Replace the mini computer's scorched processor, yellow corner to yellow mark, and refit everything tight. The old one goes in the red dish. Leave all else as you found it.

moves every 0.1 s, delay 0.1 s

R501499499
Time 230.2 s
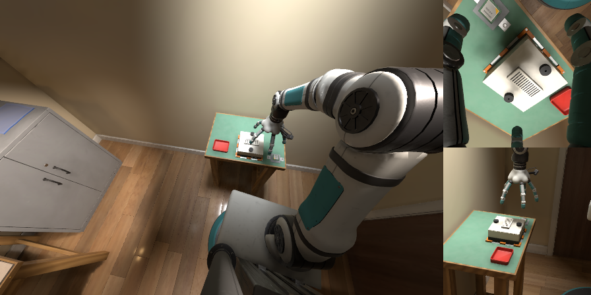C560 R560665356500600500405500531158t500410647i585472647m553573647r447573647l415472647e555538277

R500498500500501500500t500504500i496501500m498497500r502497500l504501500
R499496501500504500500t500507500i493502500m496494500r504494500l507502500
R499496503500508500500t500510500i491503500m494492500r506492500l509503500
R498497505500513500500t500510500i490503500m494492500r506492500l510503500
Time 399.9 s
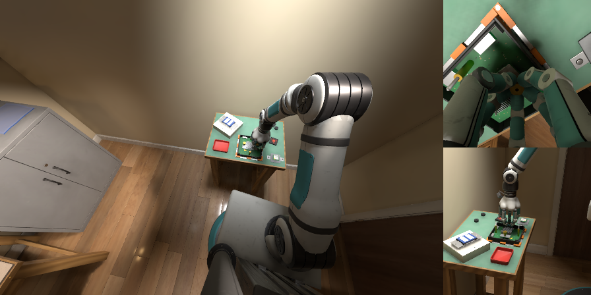C560 R555698365500600500474500403013t500486646i514495646m508511647r492512647l486496647e554555302

R501497499
hold
hold
R500494499
R502491498500502500500r507489492l512506492
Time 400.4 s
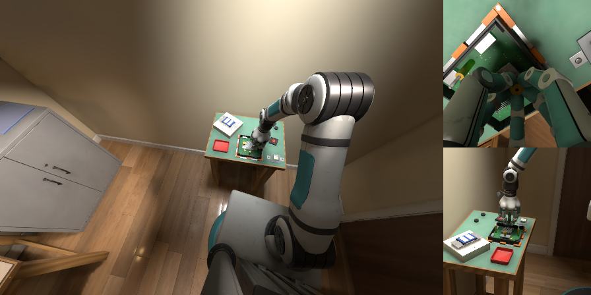C560 R555697365500600500474500403013t500486646i514495646m508511647r492512647l486496647e554554302

R507491498500510500500
R512494498500520500500
R516497498500534500500
R517500498500546500500
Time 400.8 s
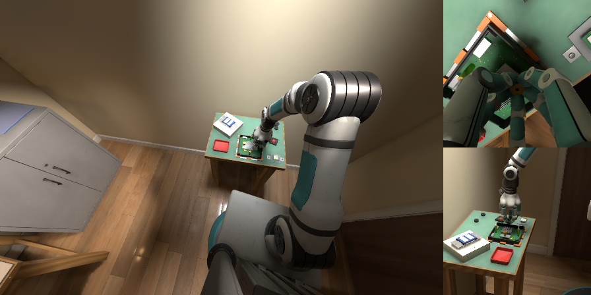C560 R558694365500600500460500408013t500485646i514495646m509511647r492512646l487496646e556553300

R517502497500551500500
R517503498500552500500
R517503498500553500500
R517503498500553500500
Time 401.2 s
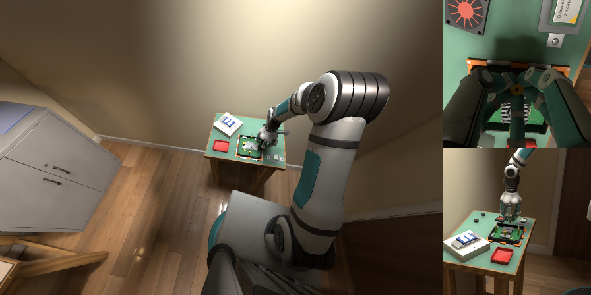C560 R565695364500600500410500457013t500485646i514495646m509511647r492512646l487496646e559553300

R517504497500553500500
R518504497500553500500
R517504498500552499500
R517504498500552499500
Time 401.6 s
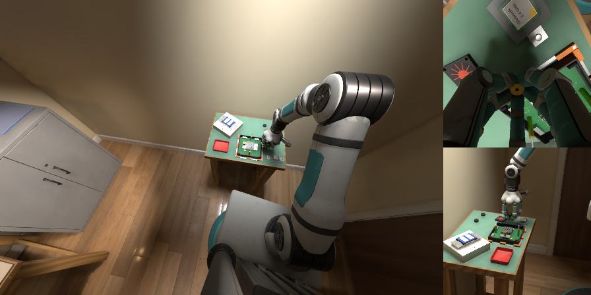C560 R572697364499600500406499533013t500485646i514495646m509511647r492512646l487496646e563555301

R516505498500551500500t500508496m491490493r506489494l512505493
R516505498500547500500
R513507498500535500500
R510508498500522500500
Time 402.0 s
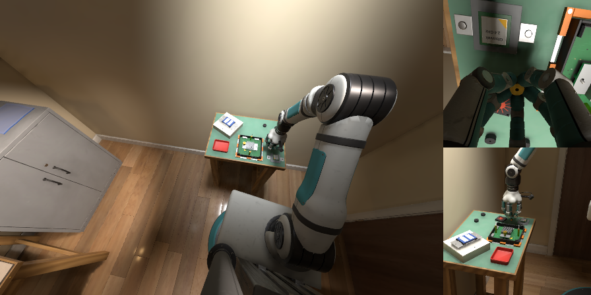C560 R578700363500600500452500588013t500485646i514495646m508511647r492512647l487496646e566556302

R506505498500510500500
R502501499501503500500
hold
R500499499500500500500
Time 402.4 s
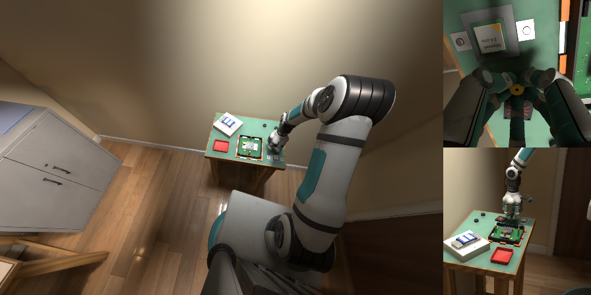C560 R581702363500600500471500596013t500485646i514495646m508511647r492512647l486495647e568558303

hold
hold
hold
R501501499
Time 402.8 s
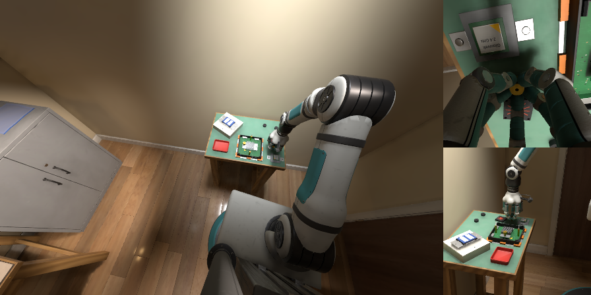C560 R581702363500600500471500596013t500485646i514495646m508511647r492512647l486495647e568558303

R501502499m493489492r506489493
R501503499
R500503499
R500503499
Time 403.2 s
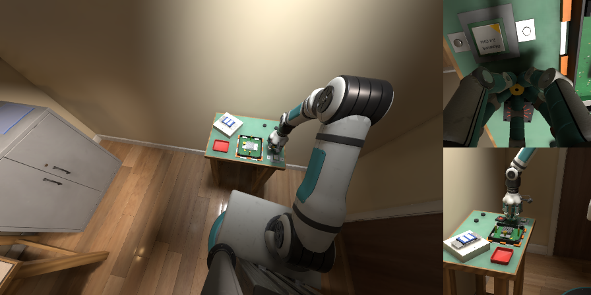C560 R581704363500600500471500596013t500485646i514495646m508511646r492511647l486495647e568559304

R500503499
hold
R501500499
hold
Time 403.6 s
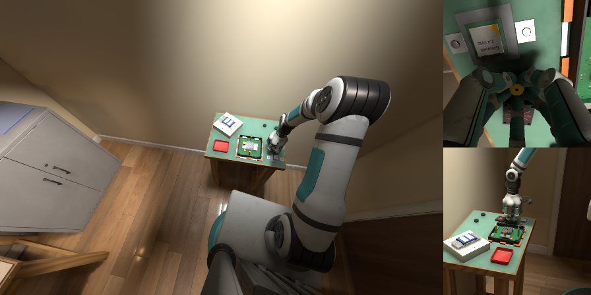C560 R581705363500600500471500596013t500485646i514495646m508511646r492511647l486495647e568559305

hold
Rt500506497i491502495m494492495r504492495l509505495
Rt500502499i497501499m498497499r502497499l503502499
Rt500499500i501500500m500501500r500501500l499500500
hold
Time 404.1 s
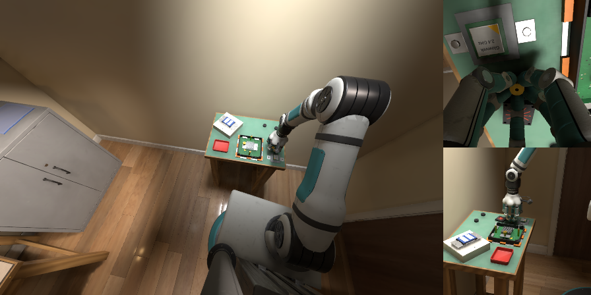C560 R581705363500600500471500596013t500485646i514495646m509511647r492512647l486495647e568559305

Rm500500499r499500499
Rt500499500i501500500m501500500r499500500l499500500
Rt500497500i503499500m502502500r498502500l497499500
Rt500492500i507497500m504506500r495507500l492498500
Rt500494500i506498500r496506500l494498500
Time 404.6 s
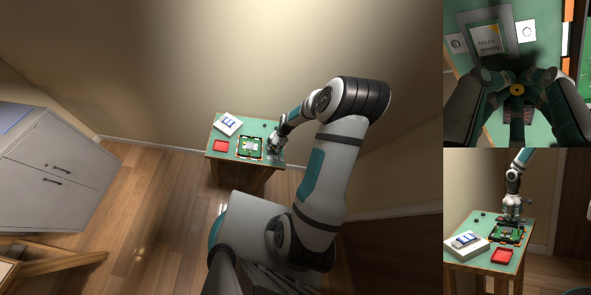C560 R581705363500600500471500596017t500483647i517495647m510513647r491513647l484495647e568559305

Rt500497500i503499500r497504500
Ri501500500
hold
hold
R500491499t500501500r500499500l501500500
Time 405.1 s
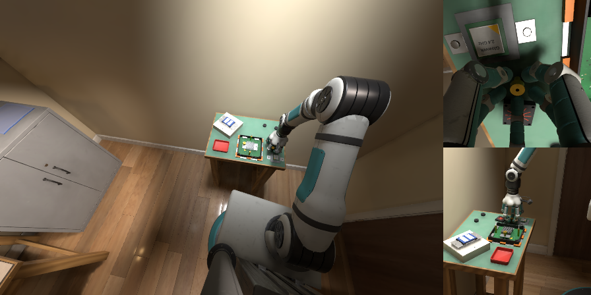C560 R581705363500600500471500596030t500477647i522493646m513518647r487518647l478493647e568560305

R499482499500501500500t500505498i493502497m495494497r504494497l508503496
R494478500500509500500t500502500i499500500m499499500r501499500l502501500
R488480500500519500500t500503499i497501499m497497498r503497498l504502498
R482484501500532500500t500508497i490503495m494491495r507491495l510503495
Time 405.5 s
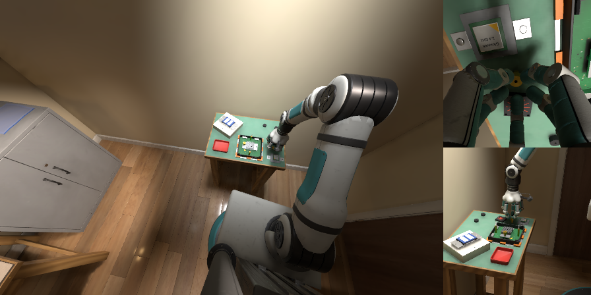C560 R580699364500600500476500597023t500480646i518494645m511515645r489515645l483494645e567556302

R479488502500543500500t500499501i501500501m501501501r499501501l499499501
R478491502500548500500
R478492501500549501500t500495502r496505503
R479493501500548501500
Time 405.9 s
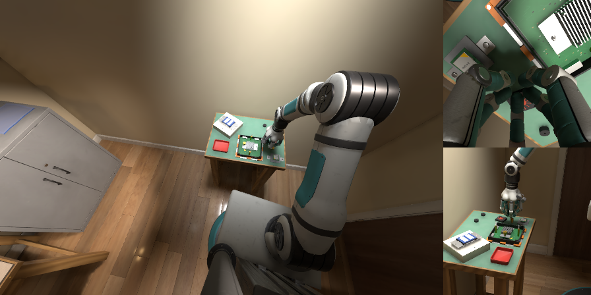C560 R571694364500600500532500595020t500482646i517495645m510514645r490514645l484495645e562553300

R479493502500548500500
R478494502500548500500l499500500
R477494502500548500500
R478494501500548500500
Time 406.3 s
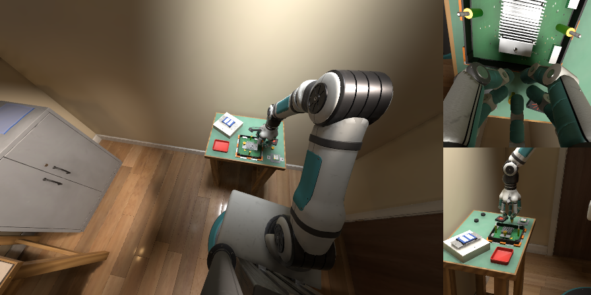C560 R562691366500600500586500551025t500480646i519494646m512516646r488516646l481494647e557552299

R479494501501549500500
R478494502501549500500
R478494502500548501500
R478493502500548501500
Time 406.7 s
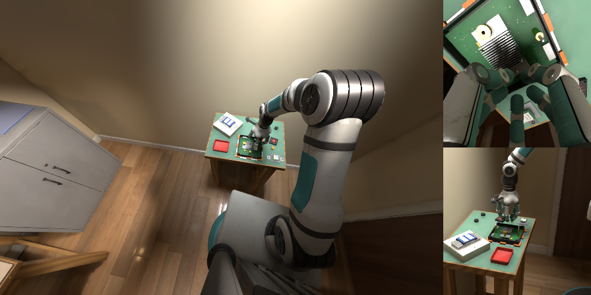C560 R552689367500600500598500482025t500480646i519494646m512517646r488516646l481494647e553551298

R478494501500548500500
R477495501500547500500
R477496501500543500500
R479500502500531500500
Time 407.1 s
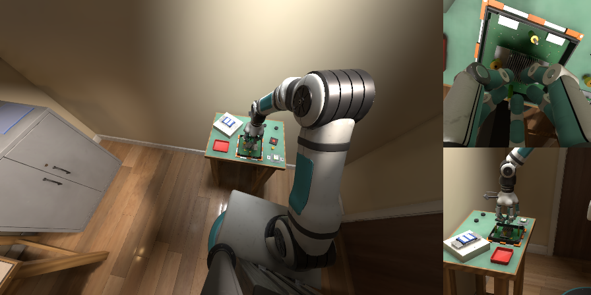C560 R542687368500600500564500423025t500480646i519494646m512517646r488516646l481494647e549551297

R484502501501517500500
R492502500501507501500
hold
R501499499500500500500
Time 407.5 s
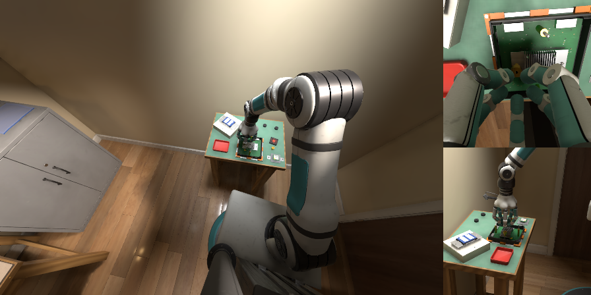C560 R536688368500600500537500407025t500480646i519494646m512517646r488516646l481494647e546551298

hold
hold
R501506498
R501513498
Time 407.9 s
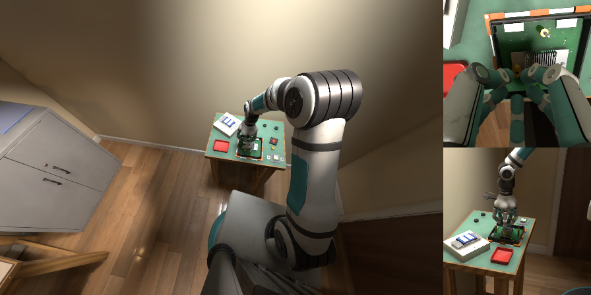C560 R535688369500600500537500407025t500480646i519494646m512517646r488516646l481494647e546552298

R500519499
R500519500
R500516499
R501511498
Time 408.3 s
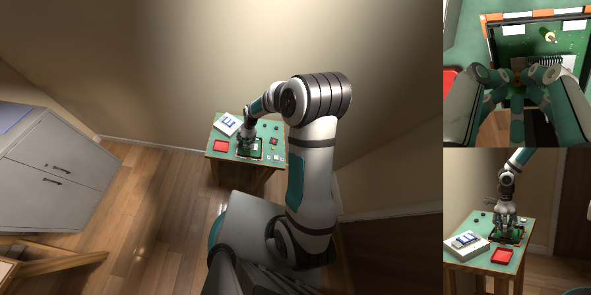C560 R535695369500600500537500407025t500480646i519494646m512517646r488516646l481494647e545555302

R501506498
hold
hold
Rt500502500i500500501m499499500r501499500l501501500
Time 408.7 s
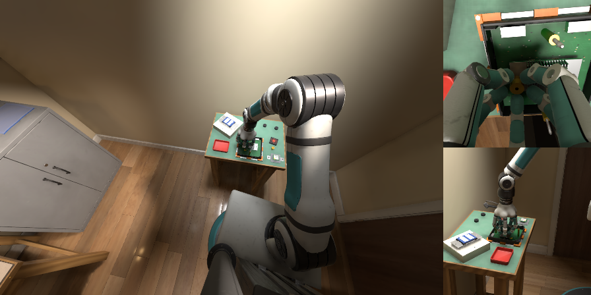C560 R535698368500600500537500407025t500480646i519494646m512517646r488516646l481494647e545557304

Rt500505500i496501500m497496500r502497500l505502500
hold
Rt500505500i496501500m497496500r503496500l505501500
Ri496501500m497496500r503496500l505502500
Rt500499500i496501500m497496500r503496500l501500500
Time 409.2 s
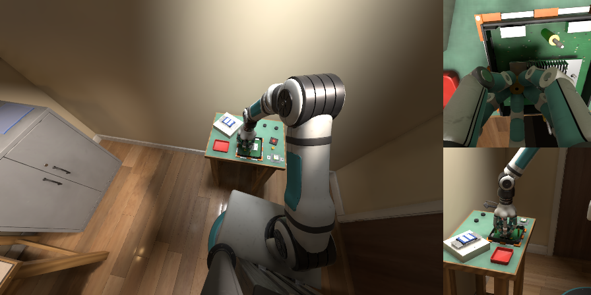C560 R535698368500600500537500407016t500484647i515495646m509513647r490513647l485495647e545557304

Rt500502499i499500499m499498499r501498499l503501498
Rt500507496i493503495m495493495r505493495l509503494
Rt500513493i486505491m491488490r509488490l516505490
Rt500515492i483506489m489485488r511485488l519506488
Rm489486489r511486489l518506489
